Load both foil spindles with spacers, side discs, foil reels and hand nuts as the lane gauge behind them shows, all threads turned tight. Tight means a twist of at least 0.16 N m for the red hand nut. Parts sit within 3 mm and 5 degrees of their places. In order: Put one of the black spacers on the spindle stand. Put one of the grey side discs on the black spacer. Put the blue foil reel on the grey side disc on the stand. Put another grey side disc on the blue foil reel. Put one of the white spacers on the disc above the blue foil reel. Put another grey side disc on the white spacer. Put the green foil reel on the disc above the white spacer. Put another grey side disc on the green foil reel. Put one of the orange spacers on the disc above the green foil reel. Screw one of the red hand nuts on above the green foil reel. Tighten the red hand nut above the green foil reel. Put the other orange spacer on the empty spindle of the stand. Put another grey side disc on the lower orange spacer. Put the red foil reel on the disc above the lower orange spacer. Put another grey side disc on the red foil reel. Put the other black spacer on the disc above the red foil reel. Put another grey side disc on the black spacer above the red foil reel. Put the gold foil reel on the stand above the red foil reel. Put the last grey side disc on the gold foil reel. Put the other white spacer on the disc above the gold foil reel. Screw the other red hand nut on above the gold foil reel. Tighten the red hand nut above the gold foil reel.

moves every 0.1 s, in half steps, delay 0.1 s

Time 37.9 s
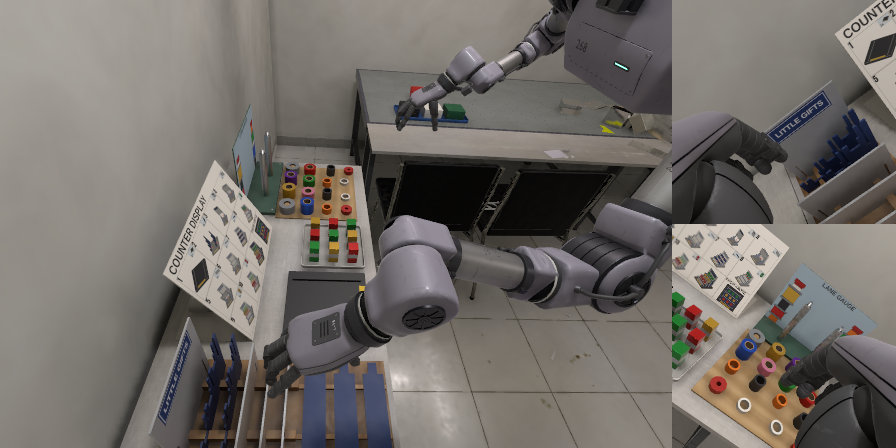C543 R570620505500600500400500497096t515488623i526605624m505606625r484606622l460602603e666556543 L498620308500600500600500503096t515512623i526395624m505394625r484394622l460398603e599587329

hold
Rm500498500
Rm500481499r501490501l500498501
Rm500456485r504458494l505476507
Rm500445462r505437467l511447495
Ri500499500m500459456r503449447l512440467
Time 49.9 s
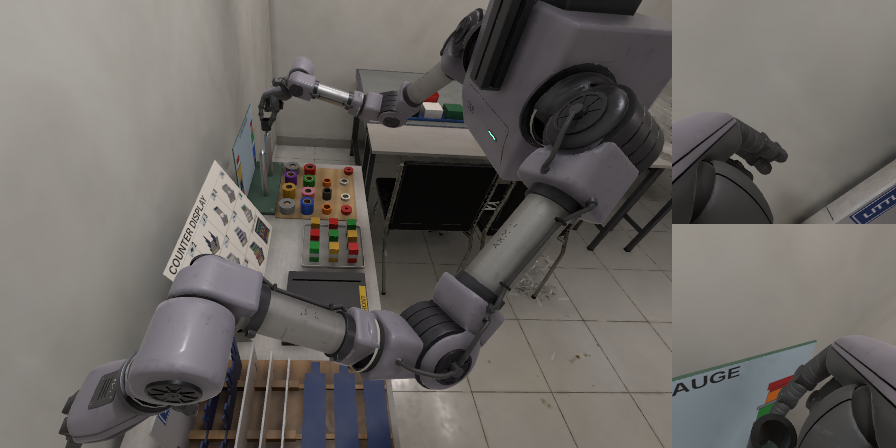C543 R442639536476594476434502575017t514524624i522568626m505545563r488543555l472539552e549610509 L443620290499600502600500503096t515512623i526395624m505394625r484394622l460398603e539605309

R502500501
hold
R501500503
hold
hold
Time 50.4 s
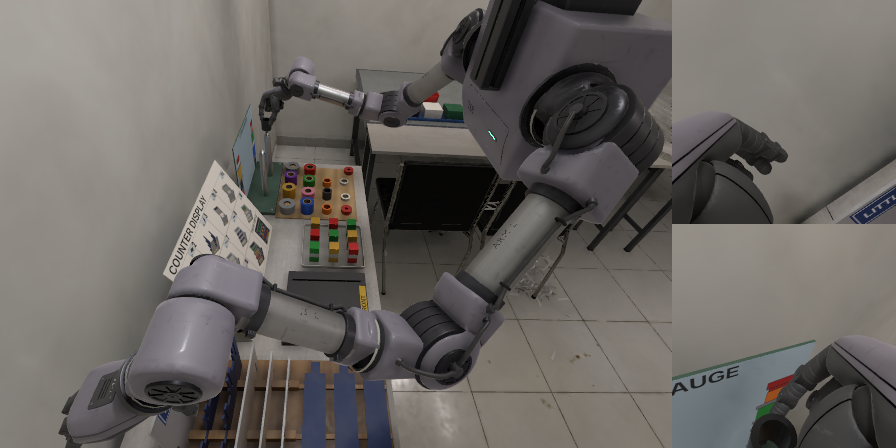C543 R442639537475594476434502575017t514524624i522568626m505545563r488543555l472539552e549609509 L443620290499600502600500503096t515512623i526395624m505394625r484394622l460398603e539605309

R501512498
R501528498
R502546497t504514497l500501499
R502558497
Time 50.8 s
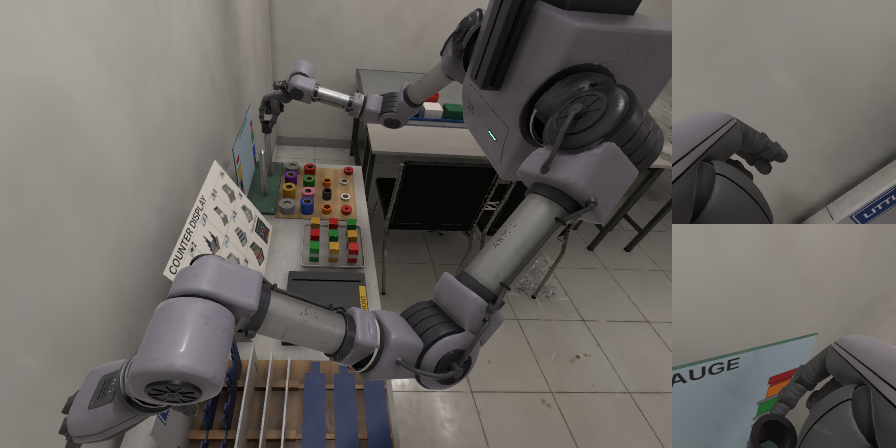C543 R443642536475594476434502575017t515524624i522568626m505545563r488543555l472539552e549610509 L444620290500600502600500503096t515512623i526395624m505394625r484394622l460398603e539605309

R502574497
R501586498
R500592500
R500598500
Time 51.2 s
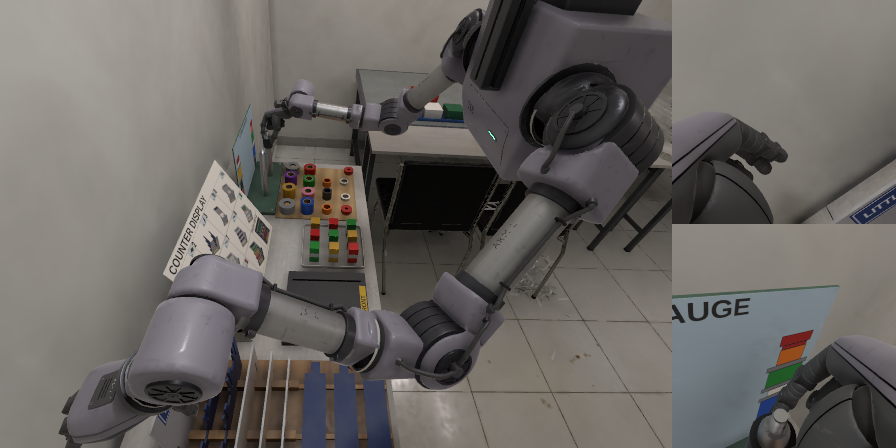C543 R443658536476594476434503575017t516523625i522568626m505545563r488543555l472540551e549613504 L444620290499600502600500503096t515512623i526395624m505394625r484394622l460398603e539605309

R500604500
R500600500
R500586500
R500572500
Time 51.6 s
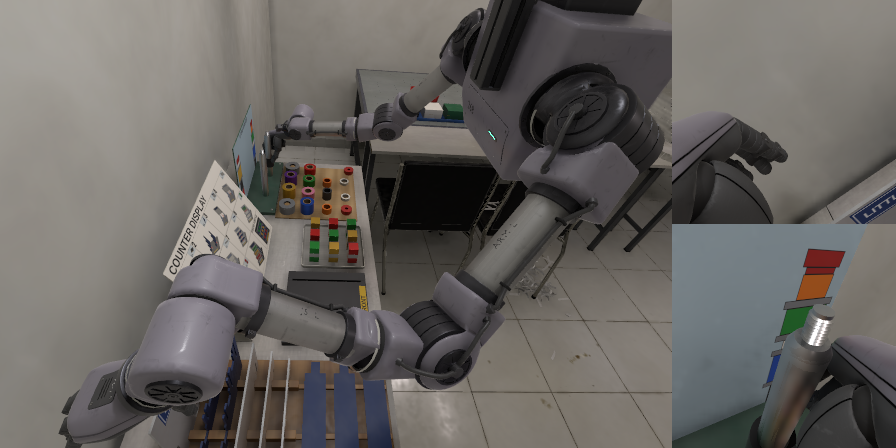C543 R443679536476594475434503575017t516523625i522568626m505545563r488543555l472540551e544615497 L444620290499600502600500503096t515512623i526395624m505394625r484394622l460398603e539605309

R500552500t501514497
R499530502
R500514500
hold
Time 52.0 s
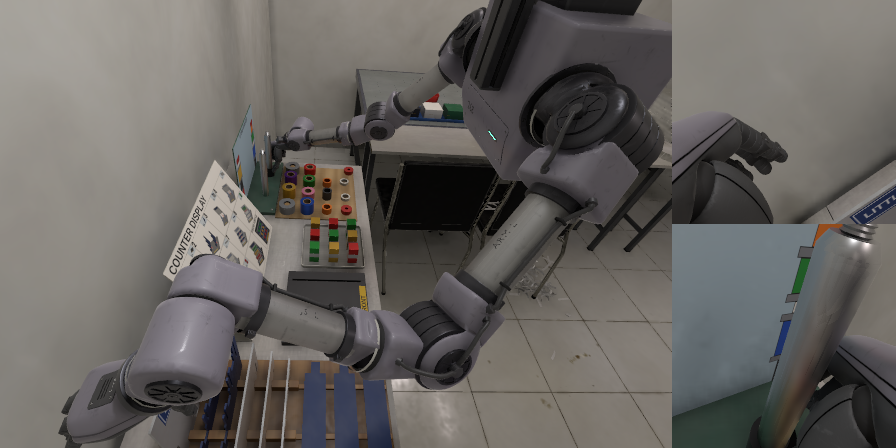C543 R443689536475594476434502575017t515524624i522568626m505545563r488543555l472540551e537613493 L443620290499600502600500503096t515512623i526395624m505394625r484394622l460398603e539605309

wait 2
R501500503t501511498i499490497
R504498505t501504499i500496499
R511496513t500499500i500501500
R524492526
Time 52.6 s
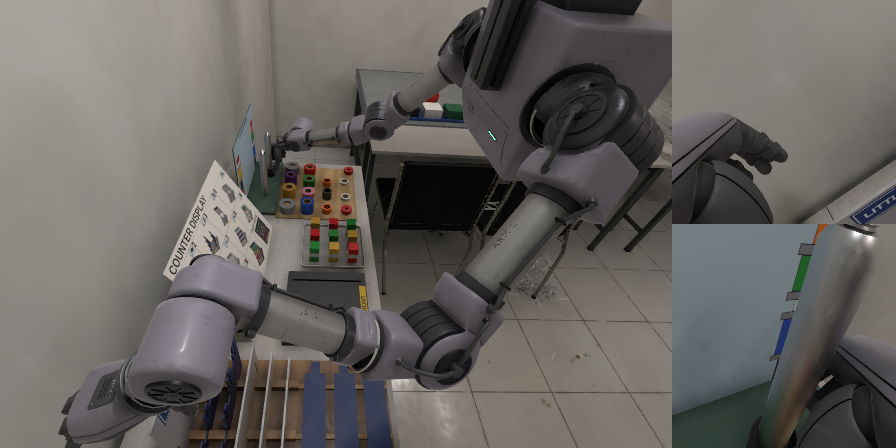C543 R443689536475594476434502575018t515523625i522568626m505545563r488543555l472540551e537613493 L443620290499600502600500503096t515512623i526395624m505394625r484394622l460398603e539605309

R546482541i500501500
R565476547t500498500i500503500m500499502r500499502l500499502
R583484541t500495500i501506500m500499506r500499505l501498505
R582498529t500492500i501508500m500498507r500497506l501497506
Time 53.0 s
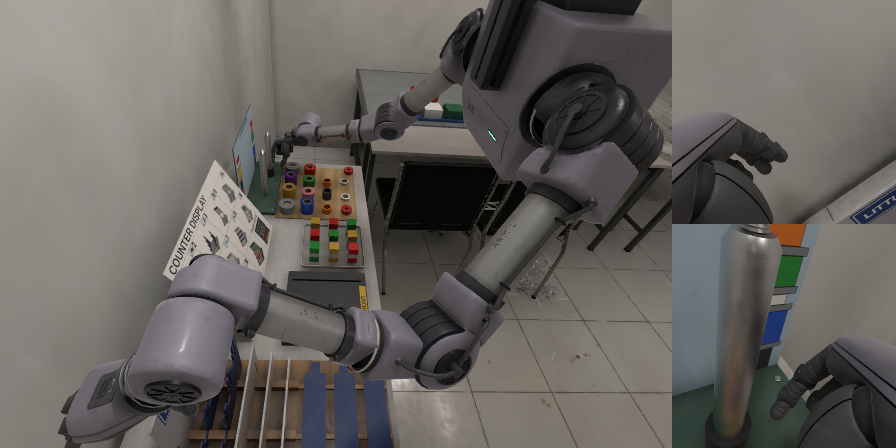C543 R452686543475594476435502576020t515522624i523570626m505544563r488542556l472540551e549615500 L443620290499600502600500503096t515512623i526395624m505394625r484394622l460398603e539605309

R558514515t500490500i501510500m500499507r500498506l500498505
R530522508t500489500i501510500m500500505r500499505l500500504
R508516502t500489500i501511500m500501504r500500504
hold
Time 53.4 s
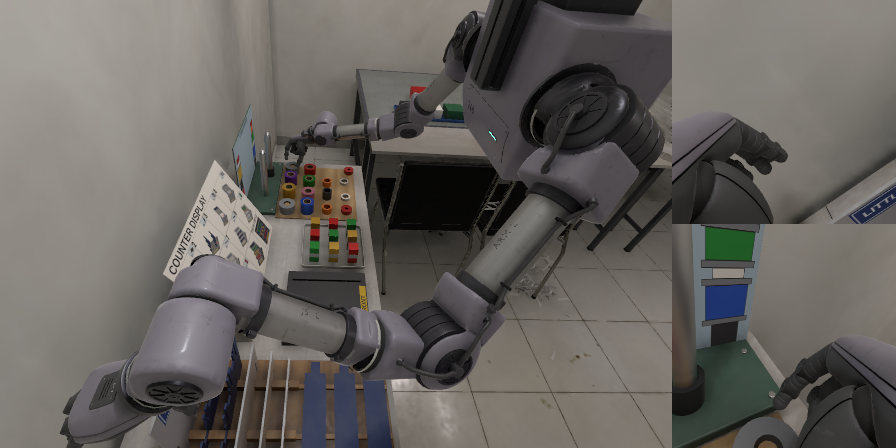C543 R464687548475594476434502575035t515512625i524581626m505543572r489540563l473537558e562617506 L444620290500600502600500503096t515512623i526395624m505394625r484394622l460398603e539605309

Rl500500501
hold
hold
hold
R499514502t500501500i500499500
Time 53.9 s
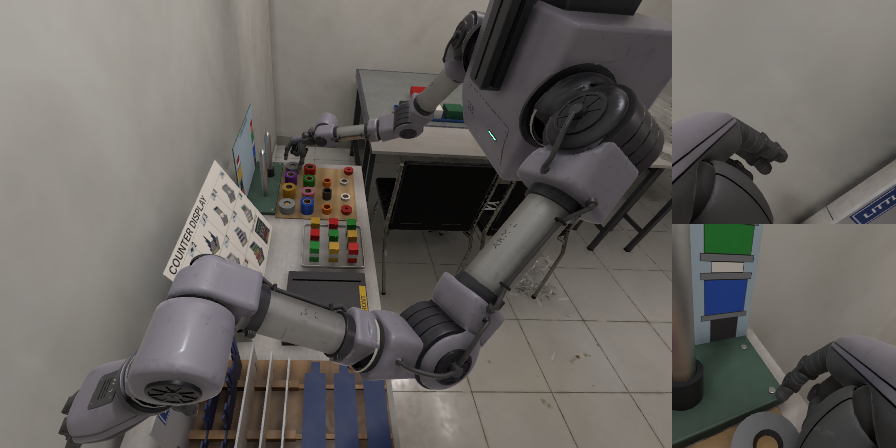C543 R464688548475594476434502575047t515504624i524588626m505543574r489540566l473538560e562617506 L443620290499600502600500503096t515512623i526395624m505394625r484394622l460398603e539605309

R497526501t500505500i500496500
R498522499t500508500i499493500
Rt500510500i499490500
Rt500510500i499489500
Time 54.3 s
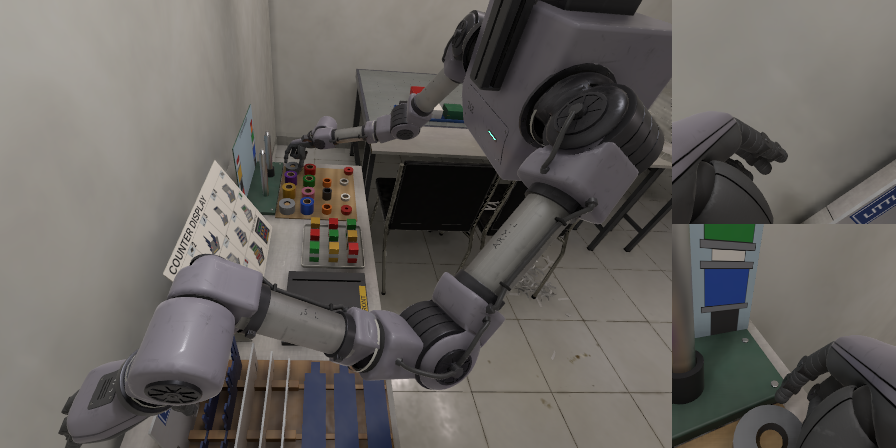C543 R464692548475594476434502575041t515508625i524585626m505544574r489540566l473538560e559617504 L443620290499600502600500503096t515512623i526395624m505394625r484394622l460398603e539605309

Rt500509500i499489500
Rt501501500i500497499
Rt501506499i499493498m500500497r500501498l500500498
R500500500t501512499i499489498r500500497
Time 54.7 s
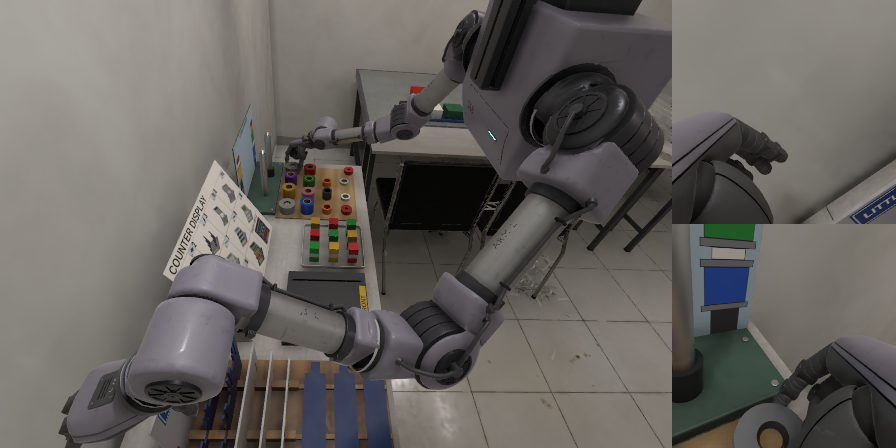C543 R464692548475594476434502575034t515512625i523579626m505544574r489540566l473538560e559617504 L443620290499600502600500503096t515512623i526395624m505394625r484394622l460398603e539605309

R500498500t501512499m500500497r500500497l500500497
R499484502t501514498i499487498m500500497r500500497
R499466502m500500497r500500497l500500498
R499436502i499486498m500500497r500500497l500500498
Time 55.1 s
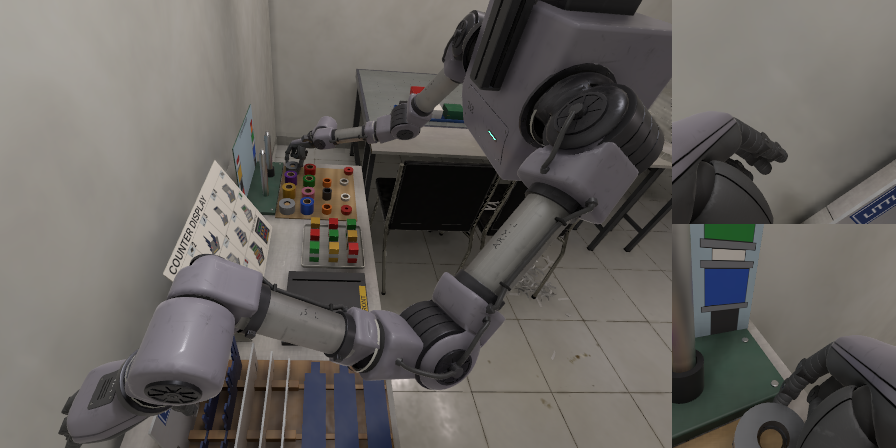C543 R464691548476594476434502575033t514513624i523578626m505544570r489540562l473538557e560617504 L443620290499600502600500503096t515512623i526395624m505394625r484394622l460398603e539605309

R498412499t503513499m500500497r500501497l500500498
R495396497
R491392495t503514499m500500497r500501498l500501498
R488392493
